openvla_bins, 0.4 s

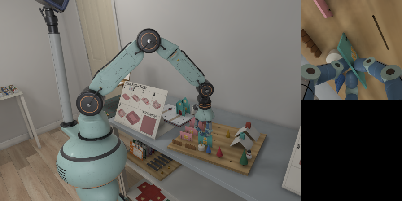R 283 172 1121, 10 92 37, 99 -4 -16, 8, tips 0 -12 146, 10 6 147, -10 6 147. Base. Camera 701, -10 -92 -38

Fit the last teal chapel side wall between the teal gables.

128 126 127 128 128 128 3 128 131 128 128 128 128 128 128 128 128 128 128
